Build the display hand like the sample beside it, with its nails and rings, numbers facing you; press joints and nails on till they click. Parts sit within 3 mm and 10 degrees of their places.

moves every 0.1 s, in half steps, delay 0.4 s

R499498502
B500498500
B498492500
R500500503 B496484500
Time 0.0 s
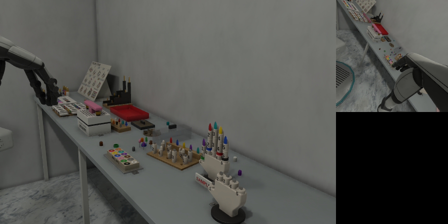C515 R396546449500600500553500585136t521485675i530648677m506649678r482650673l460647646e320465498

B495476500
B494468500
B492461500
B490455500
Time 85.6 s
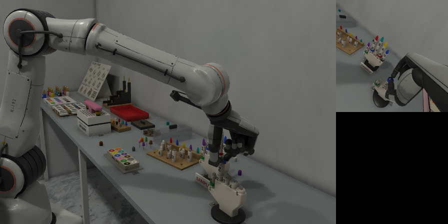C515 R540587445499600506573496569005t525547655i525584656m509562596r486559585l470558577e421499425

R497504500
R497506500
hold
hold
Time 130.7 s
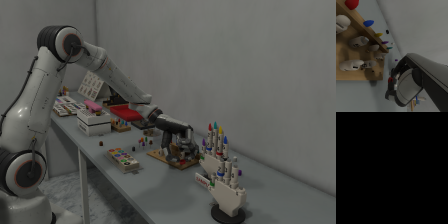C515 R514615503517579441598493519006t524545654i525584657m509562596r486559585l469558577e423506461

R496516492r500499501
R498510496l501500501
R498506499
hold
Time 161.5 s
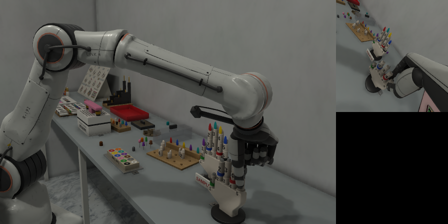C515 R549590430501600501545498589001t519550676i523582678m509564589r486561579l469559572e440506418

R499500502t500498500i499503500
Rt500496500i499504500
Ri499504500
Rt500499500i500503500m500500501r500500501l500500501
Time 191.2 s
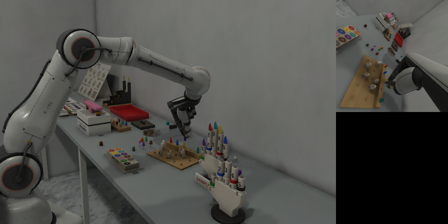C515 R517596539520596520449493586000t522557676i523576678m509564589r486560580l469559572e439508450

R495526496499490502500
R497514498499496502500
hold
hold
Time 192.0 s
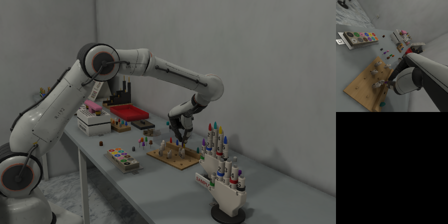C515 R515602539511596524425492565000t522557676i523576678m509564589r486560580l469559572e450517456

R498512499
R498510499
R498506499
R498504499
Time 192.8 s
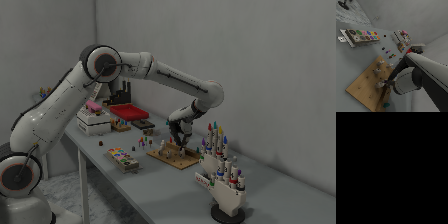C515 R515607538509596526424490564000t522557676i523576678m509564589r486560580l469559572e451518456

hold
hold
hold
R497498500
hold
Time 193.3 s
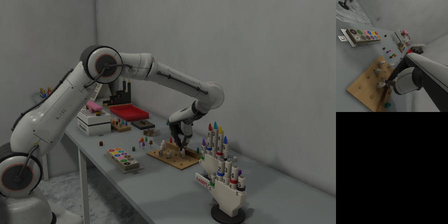C515 R515608538509596526424490564000t522557676i523576678m509564589r486560580l469559572e452519456

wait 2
R498502499
R497506500
R497510500
R498514499
R498516499
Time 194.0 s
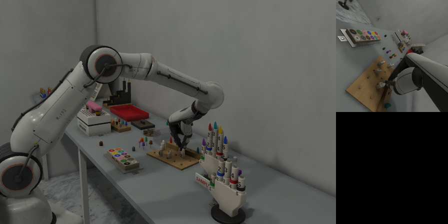C515 R515608538509596526424490564000t522557676i523576678m509564589r486560580l469559572e452519456

R498516499
hold
hold
R498512499
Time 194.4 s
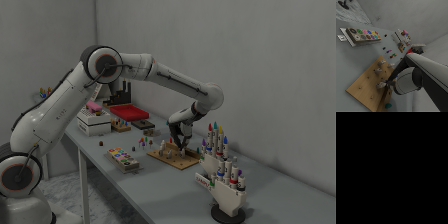C515 R515609539509596526424490564000t521557676i523576678m509564589r486560580l469559572e452519456

R498506499
R498502499
R498500499t501506498i501495498
R498500499t500502499i500498499
Rt500499500i500501500
Rt500499500i500501500
Rt500498500i500502500
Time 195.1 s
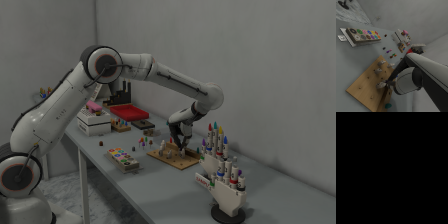C515 R515609539509596526424490564000t521557676i523576678m509564589r486560580l469559572e452519456

Rt500498500i499503500
Rt500496500i499505500
Ri499505500
Rt500498500i499505501
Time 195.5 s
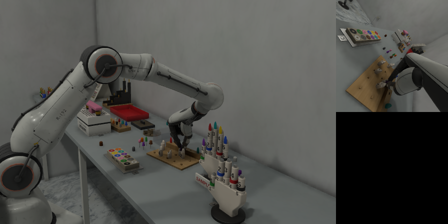C515 R515609539509596526424490564000t521555676i523577678m509564589r486560580l469559572e452519456

hold
R500498500t500497500i499506501m500500503r500499502l500499502
R500496503492494504500t500494500i499506500m500496506r500498506l501496504
R499494504483488509500t501494500m500499507r500498505l500499506
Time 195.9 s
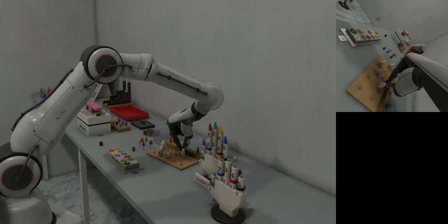C515 R515609539509596526424490564000t521551676i523580677m509564589r486560580l469559572e452519456

R499494507479488511500m500497507r500498509l501499504
R499494507479488511500m499500509l500501505
R497494508480488513500r500499506
R497496508481488511500m500502505l500500502
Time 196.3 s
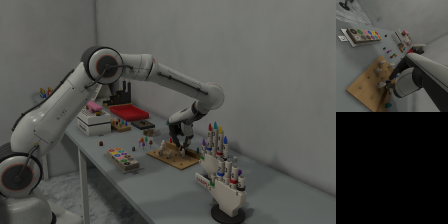C515 R515609539508597524423491563005t520548676i522587678m509563592r486559582l469557574e453520457

R499498504487492507500i501499500m499501503r500500502l501500502
hold
Rl501500502
Rl500499501
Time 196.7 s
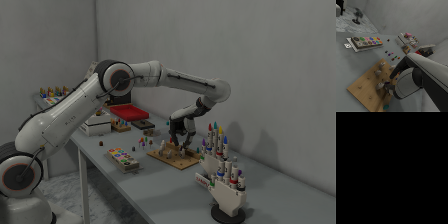C515 R514608540497600509418493556009t521545676i522590678m509561602r486557592l469557581e460531465

R498500499l500499501
R497512498501496498500l500499501
R496522499503492500500t500502500i500498500
R496520499t500504500i501496500
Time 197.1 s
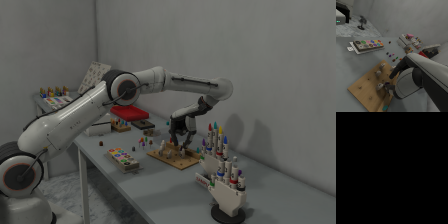C515 R514608540494600503416493554009t521544676i523589678m508562605r486557593l470557583e463537468

R498510499i501495500
Rt500503500i501495500m499500500
R498500499t500503500i501495500
Rt500503500i500495500
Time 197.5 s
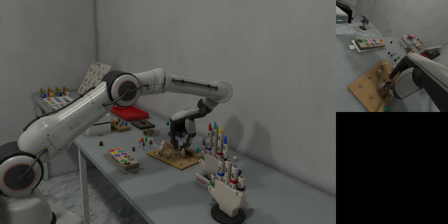C515 R513611540494600504414493551008t521545676i523588678m508562605r486557593l469556584e463538469

R498498499t500499500i499499500
Rt500506498i500493497m501500498r500500499l501500499
Rt501514495i502486494m501500495r500500496l501501496
R498496499t502520493i503482493
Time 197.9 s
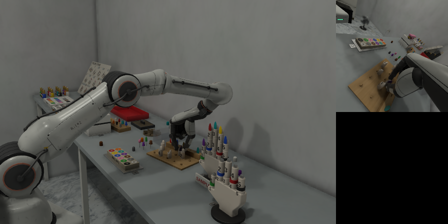C515 R513612540494600504414493551001t522549676i524582679m507562605r486557593l469556584e463538469

R498482499t502519494i502484494m501500495r500500496l501501496
R500466497m501500496r500500496l501501497
R502446491498502499500i501483494m501500496r500500496l500501497
R503430482498508499500t504517495m500500496r500501496l500501497
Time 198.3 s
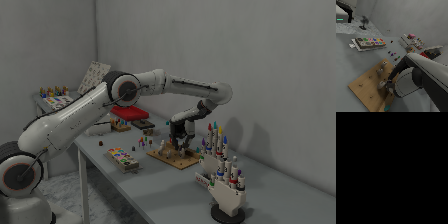C515 R513612540494600504414493551000t521550676i524580677m508562602r486557591l470556582e463538469

R507414465500516500500m500500496r500501496l500501497
R512406446500526500500m500500496r499501496l500501497
R517410429500538500500m500500496r499501496l500501497
R518418421500548500500
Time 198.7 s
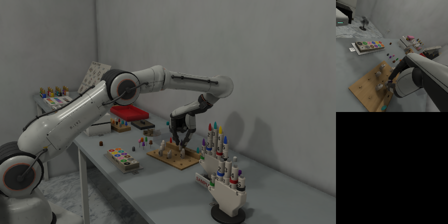C515 R514604539494600504415493552000t520551676i523580678m509562597r486557586l470558577e462537468

R518428418502552501500m500501497r500502498l500500498
R517432419500554500500
R517440425500554500500
R517448429500554500500m500501499r499502499
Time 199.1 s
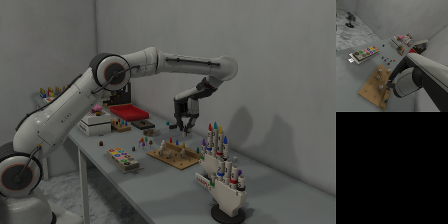C515 R517587529496600505426494567000t521551676i523580678m509562592r486558582l469559574e457524458

R515456428498554499500
R514464430498554499500
R515474431498554499500
R515482431500554497500
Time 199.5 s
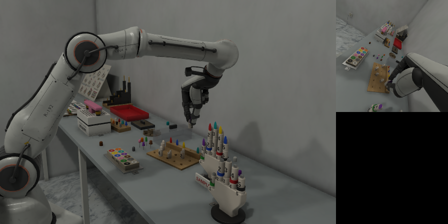C515 R521571510497600507464492593000t521551676i523580678m509564590r486560580l469559572e445510444

R515488431500554497500
R514494433498554499500
R515502431497554498500
R515506428497554498500
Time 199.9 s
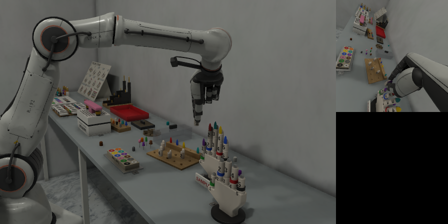C515 R525565494499600507505493600000t521551676i523580678m509564589r485561579l469559572e431502435

R517514425497554498500
R519522423497554498500
R519536423497550498500
R517548422497546498500
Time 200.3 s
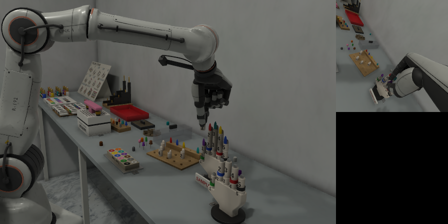C515 R529564479502600507545493589000t521551676i523580678m509564589r485561579l469559572e417498430

R516550434497534498500
R513546447497526498500
R509540469496514499500t502518494
R503534487497506500500
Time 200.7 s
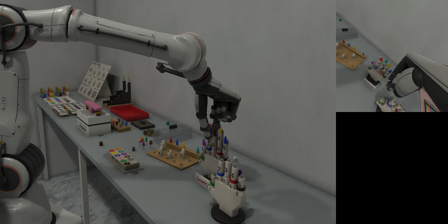C515 R533571462505600505576493564000t521551676i523580678m509564589r485561579l469559572e407496428

R500518497
hold
R499498502
hold
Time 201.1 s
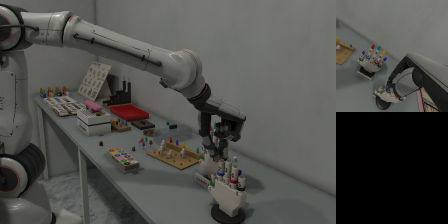C515 R536580452506600504586493550000t520551676i523580678m509564589r485561579l469559572e406496427

hold
hold
hold
R499500502
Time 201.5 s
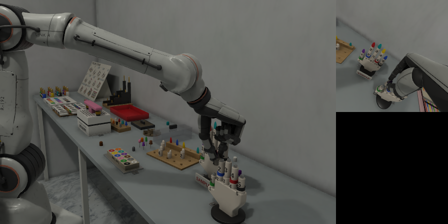C515 R536582452506600504586493550000t520551676i523580678m509564589r485561579l469559572e406496427

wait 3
R495508496506500499500
R493518492510502497500
R493522492507502498500
R497520498
R497516500
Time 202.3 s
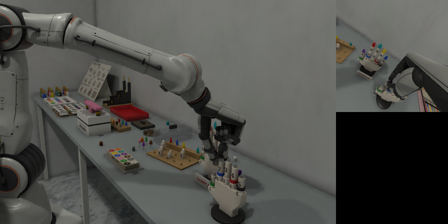C515 R536582452506600503586493550000t520551676i523580678m509564589r485561579l469559572e407496427

R500512500
R500508500
R499508502
R497508500
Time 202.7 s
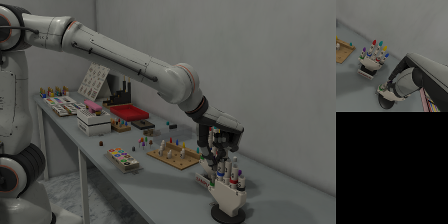C515 R535587451507599508587490549000t520551676i523580678m509564589r485561579l469559572e406496427

R497508500
hold
hold
R498508499
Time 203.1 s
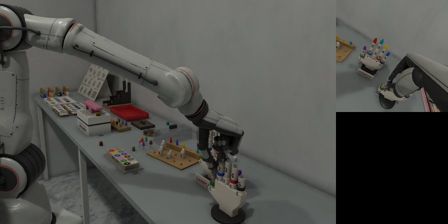C515 R535589452507599508587490549000t520551676i523580678m509564589r485561579l469559572e407496427

R498510499
hold
R497512500
hold
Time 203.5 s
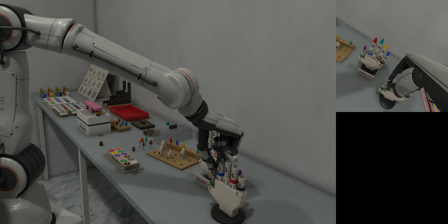C515 R535589452507599508587490549000t520551676i523580678m509564589r485561579l469559572e407496427

hold
R499514502t504517494
R496518502
R496522502
R496522502
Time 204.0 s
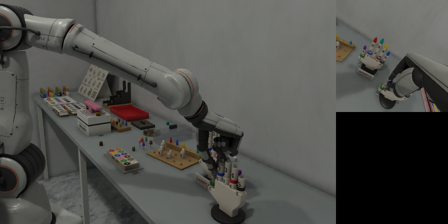C515 R535589451507599508587490549000t520551676i523580678m509564589r485561579l469559572e407496427

R497524500
R496522499
hold
hold
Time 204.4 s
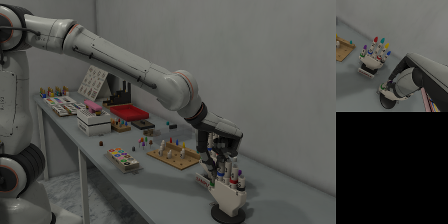C515 R535591452507599508587490549000t520551675i523580678m509564589r485561579l469559572e407496427

R496516502
R496510502
R499504502
R499498502
hold
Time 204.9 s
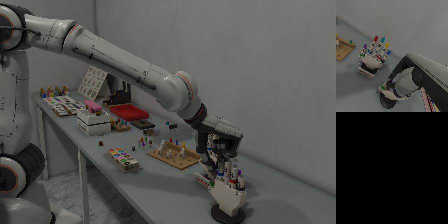C515 R535591451508599508587489549000t521552675i523581678m509564589r485561579l469559572e408496427

hold
Rt502513496i502487495
Rt501504499i501495499
Rt500499500i500501500
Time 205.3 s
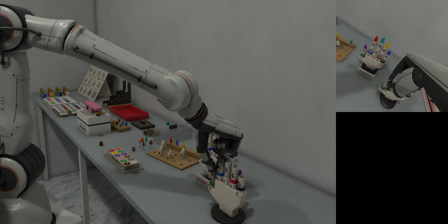C515 R535591452507599508587490549000t520552675i523581678m509564589r485561579l469559572e408496427

Rt500499500i500501500
Rt500498500i499502500
Ri500502500
Rt501495500i499506500m500499502r500499502l500499502
Rt501495501i499507500m500501505
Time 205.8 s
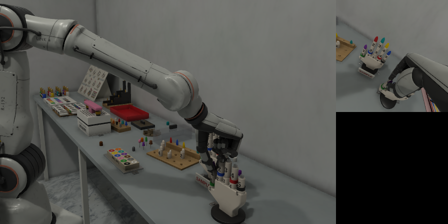C515 R535591452507599508587490549001t520550676i523582678m509564589r485561579l469559572e408496427

Ri499505500m500499507r500497508l501497507
Ri500501500m499498511r500498506l501498505
Rl502497505
Ri500499500m500501505r500500503l501499506
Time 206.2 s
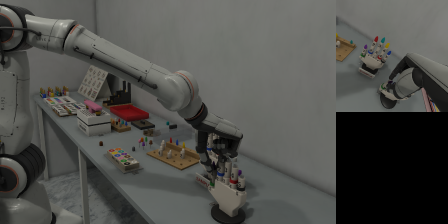C515 R535591452507599508587490549007t520546676i522586678m509564590r485560580l468559573e408496427

Rm500500503r500500503
Rm500500503r500500503
Rr500500503l501501502
R499496502m500500502r500500503
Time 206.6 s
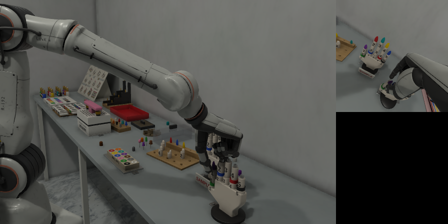C515 R535591452507599508587490549011t521544677i522590678m509562602r486558587l469555579e408496427

R500482500
R498464499t500503500i500497500r500499502
R497446500t500505500i500494500
R497436508
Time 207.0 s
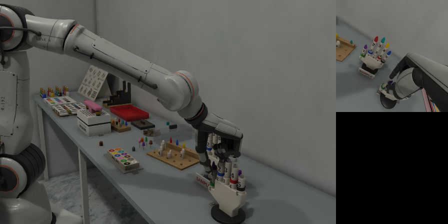C515 R535591452507599508587490549011t521544677i522589678m509562605r486558592l470555584e408496427

R493440522t501505499i501494498m500500499r500500499l500500499
R489450540498498499500t502516495i503484494m500500496r500501496l500500497
R482462562497498498500t500501500i500501500m499500500r500501500l500499500
R476472583497498498500m500500502r500500502l500500501
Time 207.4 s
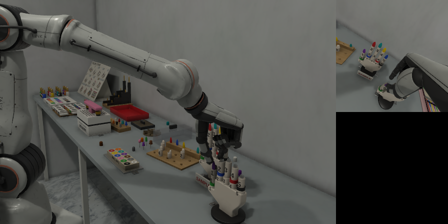C515 R535582452507599508587490549005t521547677i522585678m509562606r486557594l470556585e405496427

R468476604494498498500t499493502
R464476619492496497500t500497501
R462480627492496494500l501500500
R462492625492496494500
